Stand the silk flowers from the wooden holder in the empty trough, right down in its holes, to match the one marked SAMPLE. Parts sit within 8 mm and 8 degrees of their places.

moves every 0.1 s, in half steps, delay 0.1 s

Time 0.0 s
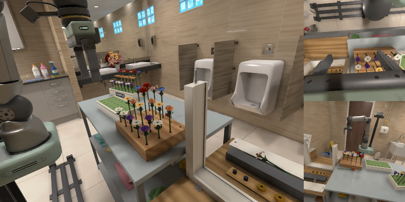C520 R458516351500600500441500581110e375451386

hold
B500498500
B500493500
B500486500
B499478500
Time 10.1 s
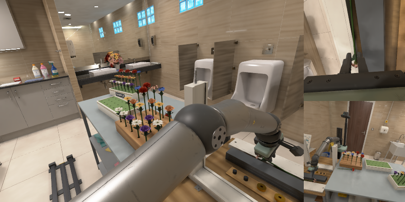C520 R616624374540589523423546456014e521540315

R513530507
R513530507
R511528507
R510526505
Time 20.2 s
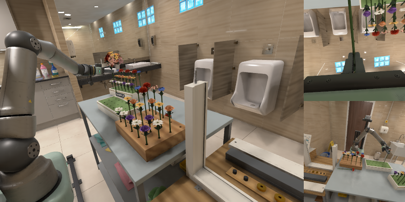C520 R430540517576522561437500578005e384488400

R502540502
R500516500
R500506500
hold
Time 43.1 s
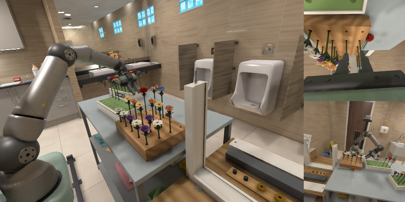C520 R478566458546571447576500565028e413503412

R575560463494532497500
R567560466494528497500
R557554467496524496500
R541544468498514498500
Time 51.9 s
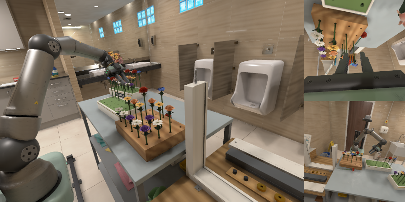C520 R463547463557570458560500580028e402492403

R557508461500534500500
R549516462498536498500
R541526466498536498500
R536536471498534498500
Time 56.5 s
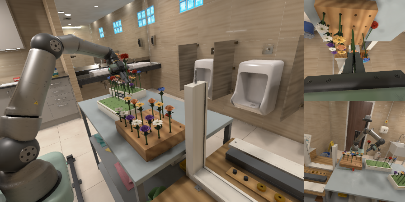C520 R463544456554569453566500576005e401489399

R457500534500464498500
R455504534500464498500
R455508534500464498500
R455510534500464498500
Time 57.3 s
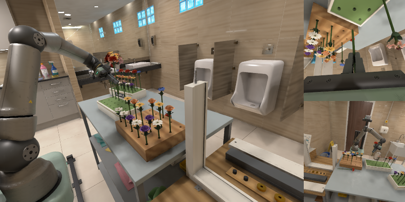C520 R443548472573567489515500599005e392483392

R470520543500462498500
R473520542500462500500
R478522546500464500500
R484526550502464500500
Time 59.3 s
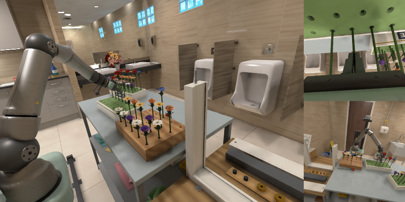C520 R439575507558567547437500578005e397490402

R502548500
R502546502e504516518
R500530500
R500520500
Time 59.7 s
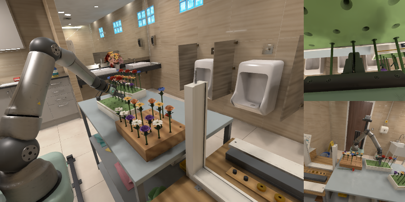C520 R440584507558567547437500578005e397493406

R500514502
hold
hold
hold
R502502502500500500523
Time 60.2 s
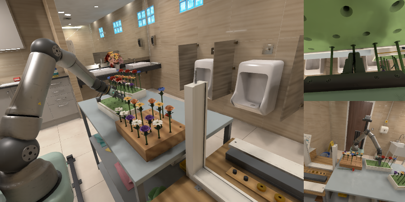C520 R439585507558567547437500578005e397494406

hold
hold
hold
hold
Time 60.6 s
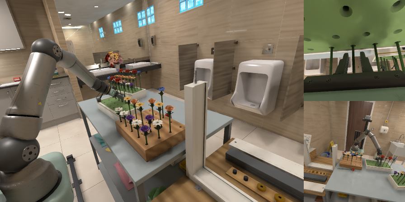C520 R440586507558567547437500578028e397494407

hold
R489488491
R481478484
R478470476500504500500
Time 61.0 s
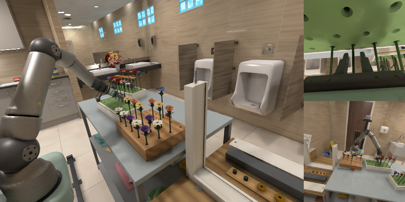C520 R437583506558567547437500578028e396492404

R484466471500508500500
R490458459500518502500
R500452448500528502500
R503450444498534500500
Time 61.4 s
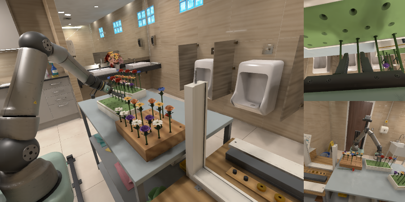C520 R435574497563567539448499585028e393487397

R507450441498536500500
R517456442500538500500
R527466443500538500500
R536476449498536502500
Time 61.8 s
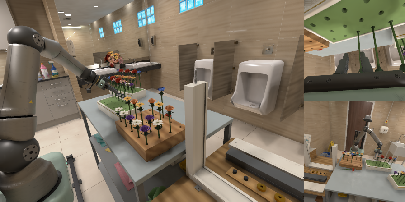C520 R439564484571567520473499596028e392483392

R546482450498536502500
R556490449500536500500
R560498451500536498500
R564502452500536500500
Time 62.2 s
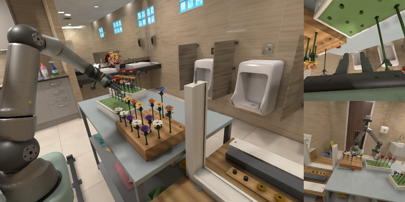C520 R450562473574568500501500600028e394484392

R570506454500536500500
R576510455500536500500
R579514457500536500500
R579518457498536500500
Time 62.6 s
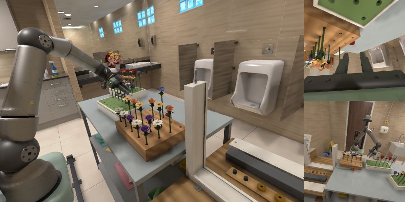C520 R467564463570568480528499596028e399487396

R579518457498536500500
R577518457500536500500
R573518458500534498500
R569520458500534498500
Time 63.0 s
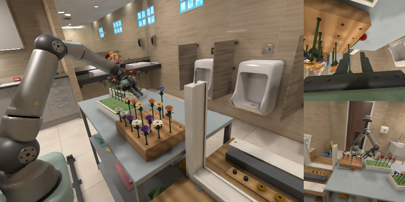C520 R483568453562568461553500585028e408493402

R567522460500536500500
R561522461500536500500
R555526463500534500500
R547528464500534498500
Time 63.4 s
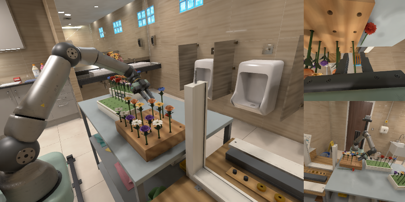C520 R497573444549568445574500567028e418501408

R539530465500536498500
R535532465498534500500
R535534463498530500500e549540508
R529536461500520500500
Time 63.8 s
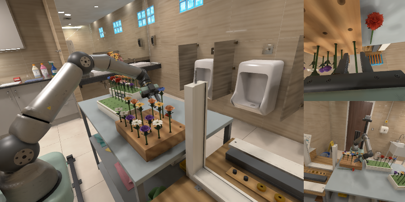C520 R505580436534567434589500545028e428511412

R521536464500508500500
R514530471
R510522477500500500500
R507510487
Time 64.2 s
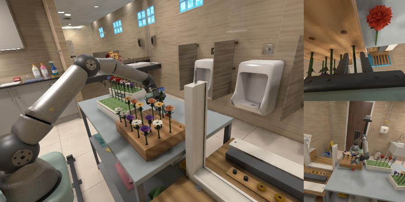C520 R509587429531567432591500542028e431512411

hold
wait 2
R500500500500500500472
hold
hold
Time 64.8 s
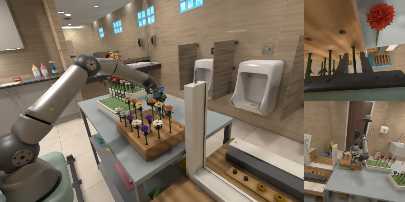C520 R509587429531567432591500542013e431512411

hold
hold
hold
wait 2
R500486500
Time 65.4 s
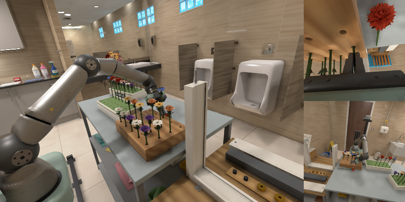C520 R509587428531567432591500542005e431512411

R500470500
R500458500
R502452500
R500448500
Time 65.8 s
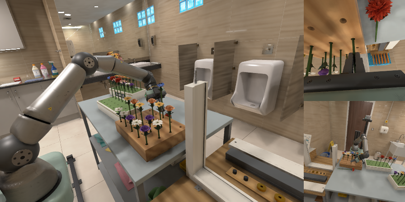C520 R509579428531567432591500542005e430509409

R500446502
R495446506500490498500
R489452513500478500500
R483458517500470500500
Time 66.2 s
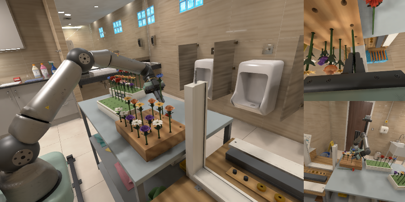C520 R508568430537567435587500549005e426503406

R484466521500466500500
R482470524500464500500
R480474524500464500500
R480476524500466500500
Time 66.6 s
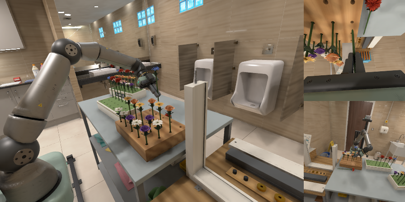C520 R504561435553567448571500571005e417494400

R478478526500466500500
R476478528500464502500
R470480531502464502500
R465482535502466500500
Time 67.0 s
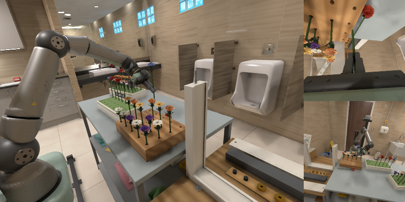C520 R499556441564568464549500587005e411487393

R459486542500464500500
R448492553500464500500
R439498559500466500500
R439508559500466500500
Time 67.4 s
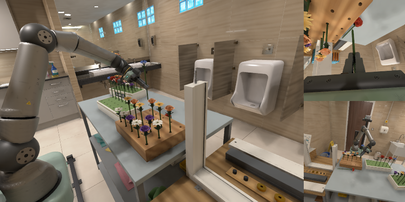C520 R487554453572567483524500597005e404483388

R444516555500464500500
R448522551500464500500
R454526546500464500500
R458530544500464500500
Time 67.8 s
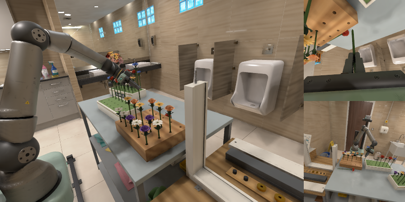C520 R476559464574567503496500600005e401482386

R459532542500464500500
R461536539500466500500
R463540537502468500500
R472538526502476500500
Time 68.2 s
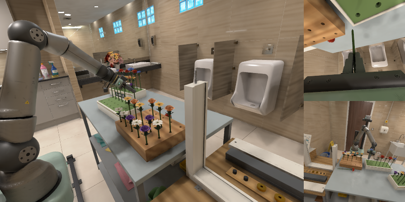C520 R467567473571567522470500596005e399481387

R485530515500486500500
R495518506
hold
hold
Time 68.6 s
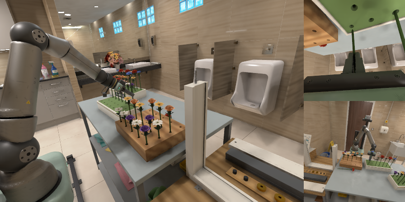C520 R465571475570567527464500593005e399482388

hold
R502512500
R502524500
R500536500e509510513
R498542500
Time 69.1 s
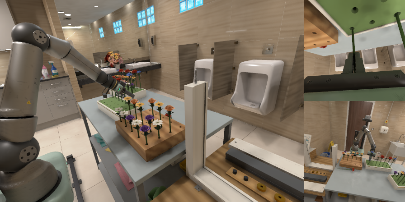C520 R465574475570567526465500594005e400483390

R504548500
R502542502
R502532500
R502522502
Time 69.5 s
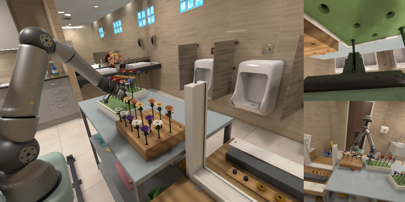C520 R465584475569567526465500594005e401486395

hold
R500504502
hold
hold
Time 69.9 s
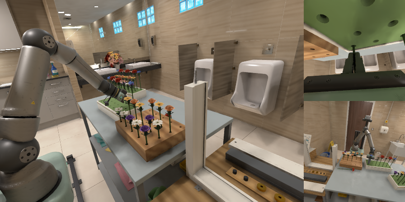C520 R465586475570567526465500594005e401487395

R502500502500500500523
hold
R500500500
hold
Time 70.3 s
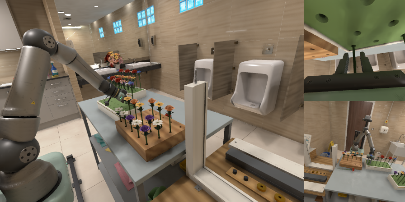C520 R466586475570567526465500594028e401487396

hold
hold
R488490497
R477478492
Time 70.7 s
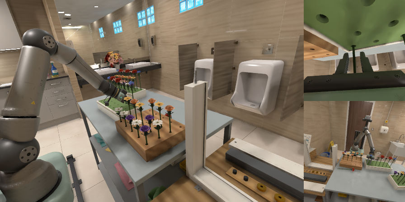C520 R465585475570567526465500594028e401486395

R473468486500502500500
R476464482500510500500
R480456478500520502500
R484446473500528502500
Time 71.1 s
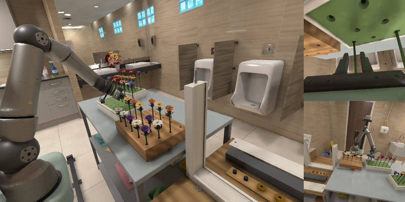C520 R460578472571567523470500595028e397483389

R487442469500534502500
R487442469498536502500
R487444471498536502500
R491444471500536502500
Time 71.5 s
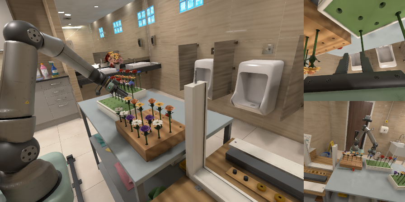C520 R456565465573568504494500600028e395481385

R499448470500536502500
R505452469500536502500
R514460473500536502500
R524464474500536504500
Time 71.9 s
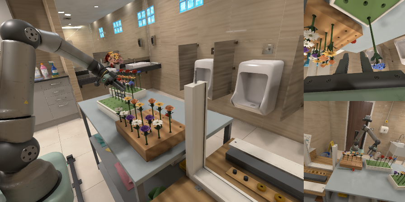C520 R456554458570570485522499598028e395481385

R536470475500536504500
R546476476500536504500
R556484479502536504500
R566490478503536506500
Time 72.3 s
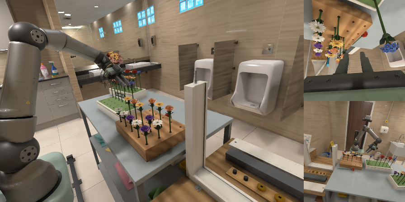C520 R465548453561572467548500588028e400484390

R577496479503534506500
R587504483504534506500
R587510483504536504500
R579516479504536502500
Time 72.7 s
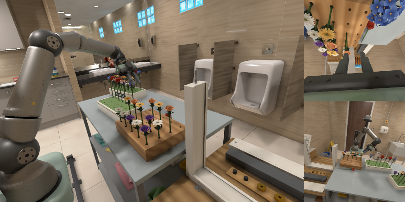C520 R482547448547576454570500571028e411492399

R566524476502534502500
R558532473500534500500
R544540472498534498500
R530546469496534498500
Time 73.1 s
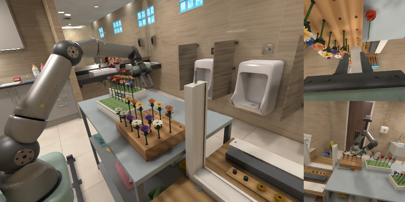C520 R496553443532576444587500550028e422502406

R513554465494534497500
R501562464492534497500
R491568461490534497500
R486572459490534497500
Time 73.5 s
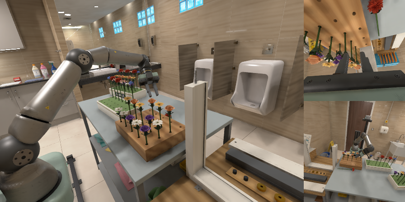C520 R498566435517573434597500525028e428509409

R484570459490532499500
R486566459490528499500
R491554461494518499500
R495540464e509494489
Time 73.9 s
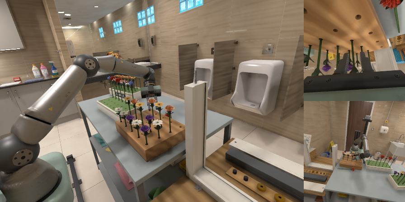C520 R495581426502567426600500503028e431513411

R499530468
R502524474500500502500
hold
R500502498
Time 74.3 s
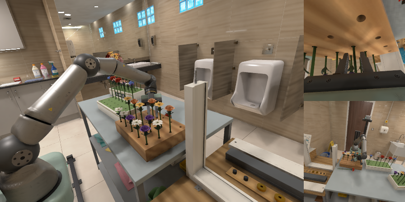C520 R495588419501567425600500501028e432512409

hold
R500500500
R500500500500500500472
hold
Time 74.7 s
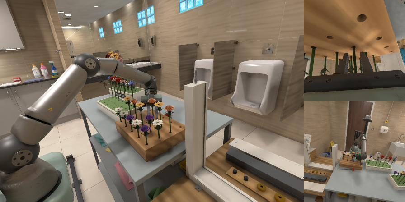C520 R495588419501567426600500501019e432511409

R500500500
hold
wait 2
R500486500
R500470500
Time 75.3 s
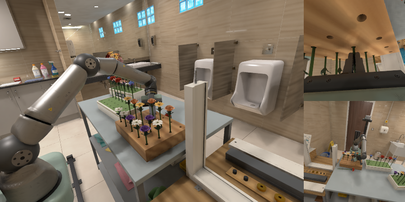C520 R495586419501567426600500501005e432511409

R500458500
R500452500
R500448500
R498444502
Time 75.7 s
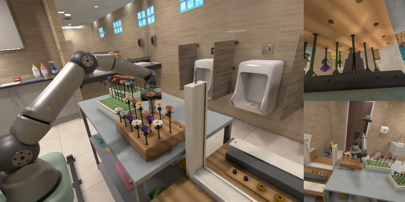C520 R495576419501567426600500501005e430507407

R491436511500494500500
R482428522502486500500
R473420534502480500500
R466418545502474500500
